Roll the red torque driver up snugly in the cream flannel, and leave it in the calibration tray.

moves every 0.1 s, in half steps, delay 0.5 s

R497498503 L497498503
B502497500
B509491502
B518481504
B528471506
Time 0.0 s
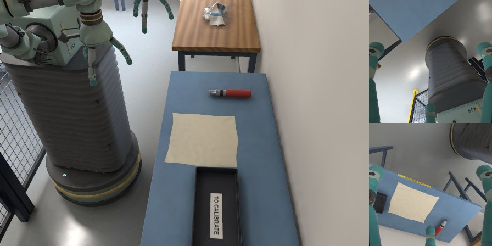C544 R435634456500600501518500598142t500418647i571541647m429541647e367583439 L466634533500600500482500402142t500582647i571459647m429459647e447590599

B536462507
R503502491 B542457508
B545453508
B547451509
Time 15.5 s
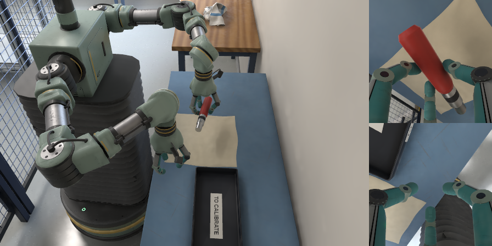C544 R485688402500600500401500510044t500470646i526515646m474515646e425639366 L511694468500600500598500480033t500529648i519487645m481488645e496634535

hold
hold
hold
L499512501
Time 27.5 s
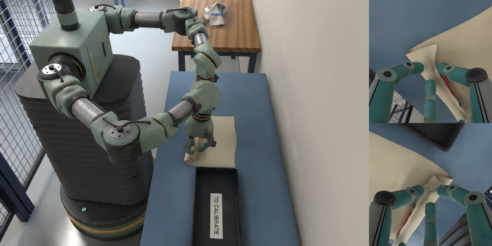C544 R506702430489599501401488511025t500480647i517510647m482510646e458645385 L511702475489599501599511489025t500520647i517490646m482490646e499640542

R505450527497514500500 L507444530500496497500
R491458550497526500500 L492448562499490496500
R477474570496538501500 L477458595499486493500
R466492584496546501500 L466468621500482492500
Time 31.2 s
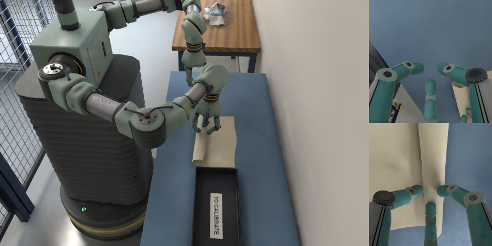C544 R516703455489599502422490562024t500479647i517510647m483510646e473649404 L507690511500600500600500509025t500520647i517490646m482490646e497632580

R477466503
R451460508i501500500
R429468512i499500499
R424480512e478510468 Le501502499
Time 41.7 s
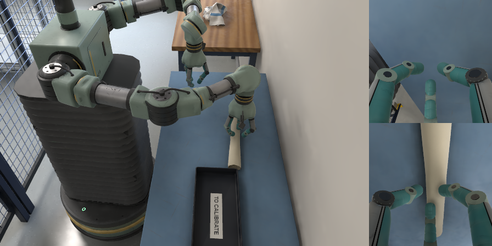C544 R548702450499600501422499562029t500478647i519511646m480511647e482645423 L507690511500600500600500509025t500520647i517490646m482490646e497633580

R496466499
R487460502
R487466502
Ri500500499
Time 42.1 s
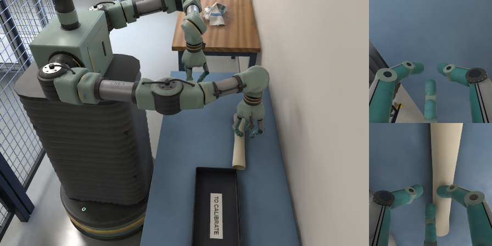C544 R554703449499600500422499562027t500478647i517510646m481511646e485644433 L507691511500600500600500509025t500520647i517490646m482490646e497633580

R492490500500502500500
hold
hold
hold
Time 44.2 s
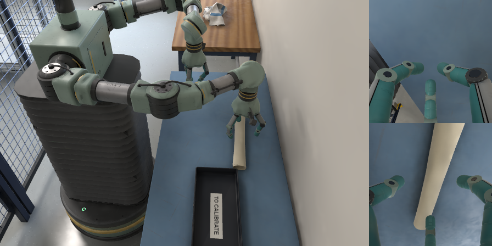C544 R548698449500600500407500537089t500448646i545526647m455526647e482641422 L507690511500600500600500509025t500520647i517490646m482490646e497633581

R486500500500484500500
R489500500500488500500
R490498502500490500500
hold
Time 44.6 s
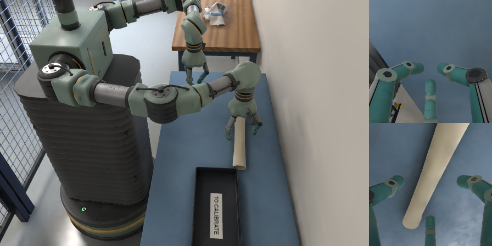C544 R545699449500600500403500523089t500448646i545526647m455526647e481642419 L507690511500600500600500509025t500520647i517490646m482490646e497633581

hold
hold
hold
R499512499t500509500i493496500m507496500
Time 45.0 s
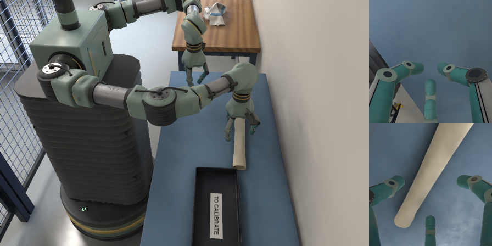C544 R544699449500600500401500515089t500448646i545526647m455526647e480642417 L507690511500600500600500509025t500520647i517490646m482490646e497633581

R500526500t500512500i490494500m510494500
R501542499t500512500i490494500m510494500
R503548500t500512500i490494500m511494500
R501546499t500512500i489494500m511494500
R500540500t500512500i489494500m511494500
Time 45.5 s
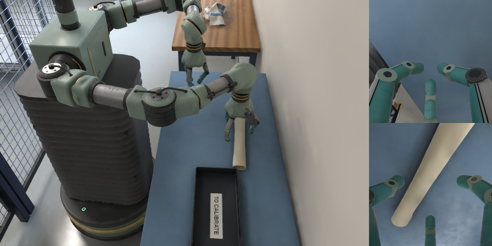C544 R543699449500600500401500513089t500448646i545526647m455526647e480642417 L507690511500600500600500509025t500520647i517490646m482490646e497633581

R500528500t500512500i489494500m511494500
R500514500t500502499i497499499m503498499
R501508501t500508498i493495497m508494497
R503504500t500512496i488491495m513491495
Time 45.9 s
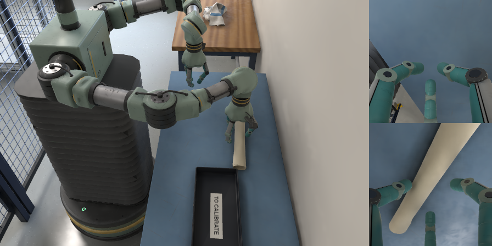C544 R544705449499600500401500513060t500463647i534519647m467519647e480646418 L507690511500600500600500509025t500520647i517490646m482490646e497633581

Rt500514496i487491495m513490495
hold
hold
hold
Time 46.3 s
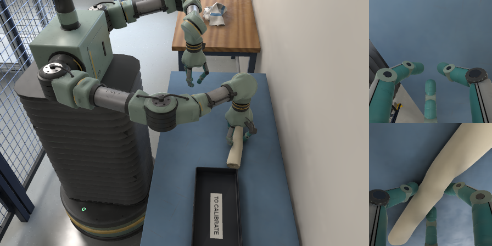C544 R544709449500600500401500513043t500470647i525516647m476516647e480648418 L507690511500600500600500509025t500520647i517490646m482490646e497633581

hold
hold
hold
R496480496
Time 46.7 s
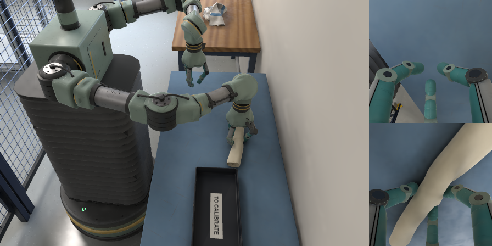C544 R545710449500600500401500513037t500471647i519516645m482516645e481649419 L507690511500600500600500509025t500520647i517490646m482490646e497633581

R494462492
R494440483
R490424476
R485424461
R480430441500498500500
R472450414
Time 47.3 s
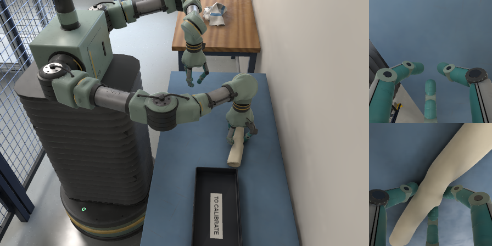C544 R545709448500600500401500513036t500470647i518516645m482515645e481648418 L507691511500600500600500509025t500520647i517490646m482490646e497633581

R468468393
R465482376500498500500
R462490370500496500500
R462492367
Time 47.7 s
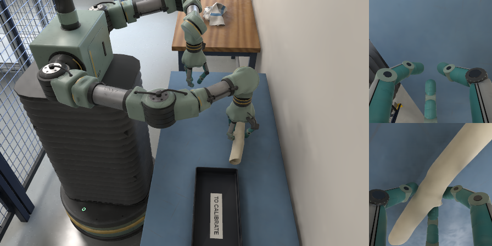C544 R543698443500600499401500513035t500470647i518516645m483515645e479641414 L507690511500600500600500509025t500520647i517490646m482490646e497633581

R460496369500496500500
R460496369
R460496369500498500500
R463496369500496500500
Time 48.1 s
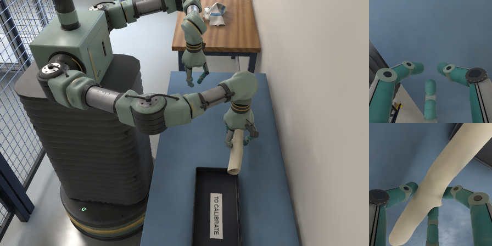C544 R539695426500600500401500512035t500470647i518516645m483515645e472638403 L507690511500600500600500509025t500520647i517490646m482490646e497633581

R462496370e461510459
R463502375e466510466
R465508382
R468520396499498501500
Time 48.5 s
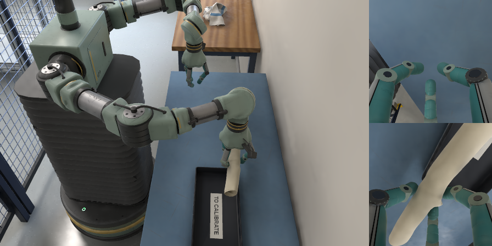C544 R534695406500600500400500510035t500470647i517516645m483515645e464638392 L507690511500600500600500509025t500520647i517490646m482490646e497633581

R472526411
R477530432
R482528449499500499500
R488518469
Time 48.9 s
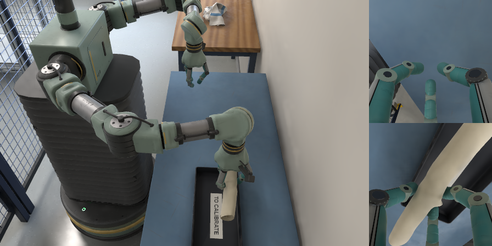C544 R529695387500600500400500508035t500470647i517516645m483515645e458639386 L507690511500600500600500509025t500520647i517490646m482490646e497633581

R493508485
hold
hold
R497496503
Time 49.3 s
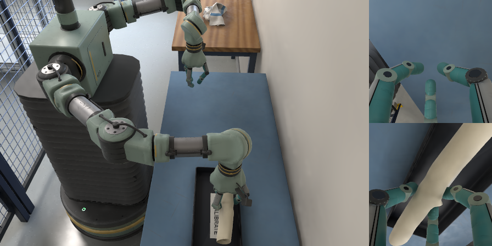C544 R526700374499600500400499508035t500470647i517516645m483515645e455641383 L507690511500600500600500509025t500520647i517490646m482490646e497633581

hold
hold
hold
hold
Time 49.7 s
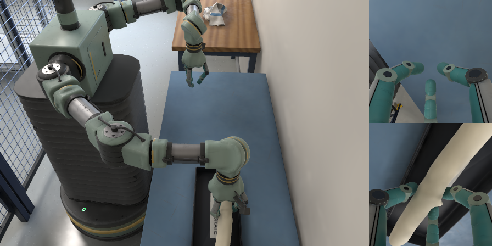C544 R525702372500600500400500508035t500470647i517516645m483515645e455642382 L507690511500600500600500509025t500520647i517490646m482490646e497633581

R497494506
hold
hold
Rm507491496
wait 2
R494504503
R493512504
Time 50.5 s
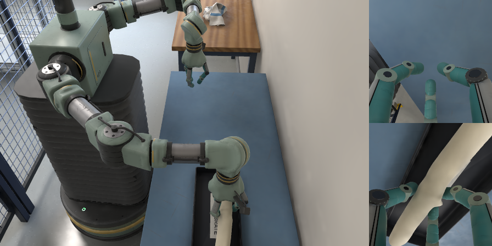C544 R525702372500600500400500508035t500470647i517515645m483515645e455642382 L507690511500600500600500509025t500520647i517490646m482490646e497633581

R486518506
R483518506
R477514506
R475510506
R472508506
R473506505
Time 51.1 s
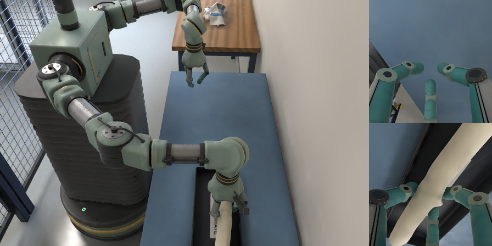C544 R525704373500600500400500508035t500470647i517515645m483515645e454643382 L507690511500600500600500509025t500520647i517490646m482490646e497633581

R476506505
R480506503
R483506503
R484504504
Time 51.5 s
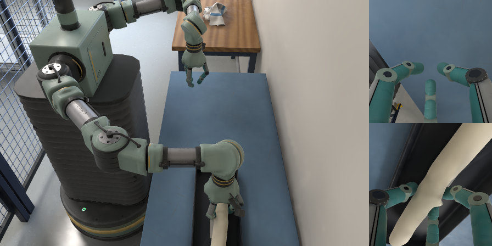C544 R522706373500600500400500508035t500470647i517515645m483515645e451644379 L507690511500600500600500509025t500520647i517490646m482490646e497633581

R487502504
hold
hold
hold
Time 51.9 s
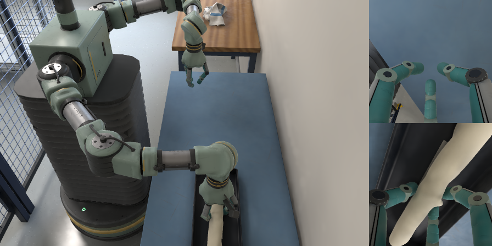C544 R519708373500600500400500508035t500470647i517515645m483515645e448645377 L507690511500600500600500509025t500520647i517490646m482490646e497633581

hold
hold
R496496501t500513496i496492498m505491497
Rt500505498i503497500m497496499
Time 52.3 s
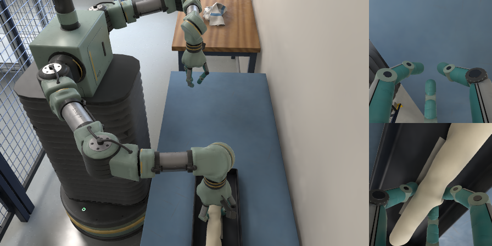C544 R517709373500600500400500508035t500470647i517515645m483515645e446646376 L507690511500600500600500509025t500520647i517490646m482490646e497633581

R494496503t500493499i514503502m485503501
R494496503t500488500i519506502m480506502
R494496503t500487499i519507501m481507501
R494494503t500492500i511505501m489505501
R496476501t500498500i504502500m496502500
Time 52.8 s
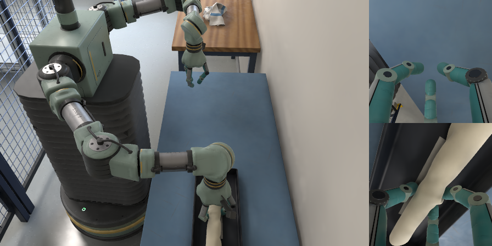C544 R517709373500600500400500508035t500470647i517515645m483515645e446646376 L507690511500600500600500509025t500520647i517490646m482490646e497633581

R496454501
R496430501m501500500
R492414503
R482406504
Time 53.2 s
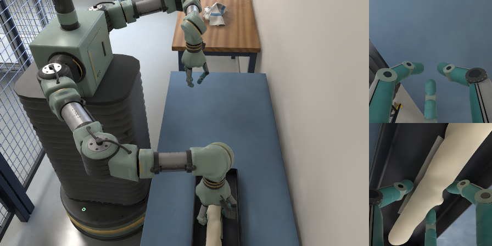C544 R517709373500600500400500508067t500458647i535521647m464521647e446646376 L507690511500600500600500509025t500520647i517490646m482490646e497633581

R469402506
R446398506
R425396508
R410398510
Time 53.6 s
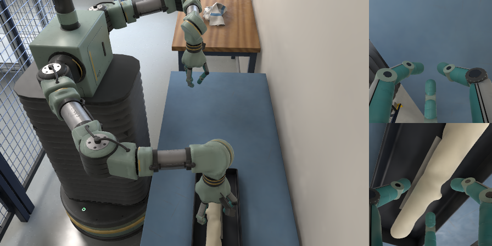C544 R516703373500600500400500508070t500457647i537522647m462522647e445642375 L507690511500600500600500509025t500520647i517490646m482490646e497633581

R404402510
R415418509
R432436509
R458460506
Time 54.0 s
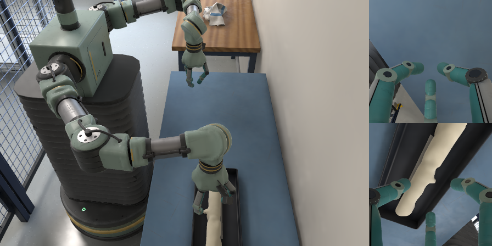C544 R512688374500600500400500508070t500457647i537522647m463522647e439634373 L507690511500600500600500509025t500520647i517490646m482490646e497633581

hold
hold
hold
hold
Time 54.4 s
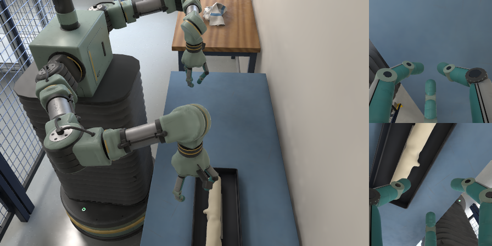C544 R499675375500600499400500508070t500457647i537522647m463522647e428629368 L507690511500600500600500509025t500520647i517490646m482490646e497633581

hold
R497496503
hold
hold
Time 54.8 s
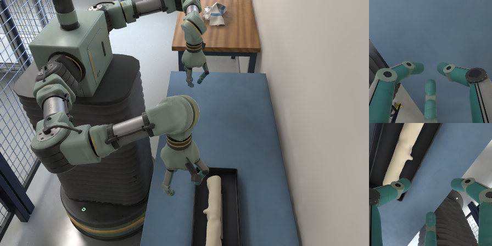C544 R495671375500600500400500508070t500457647i537522647m463522647e426628368 L507690511500600500600500509025t500520647i517490646m482490646e497633581

hold
hold
hold
hold
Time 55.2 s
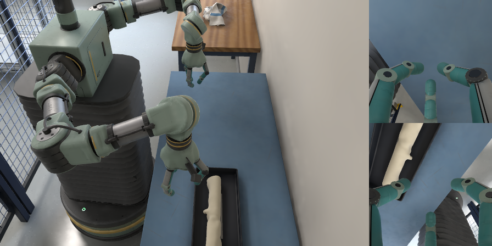C544 R495671375500600500400500508070t500457647i537522647m463522647e426628368 L507690511500600500600500509025t500520647i517490646m482490646e497633581

hold
hold
hold
hold
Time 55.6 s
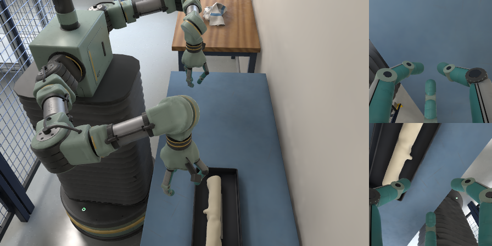C544 R495671375500600500400500508070t500457647i537522647m463522647e426628368 L507690511500600500600500509025t500520647i517490646m482490646e497633581

done
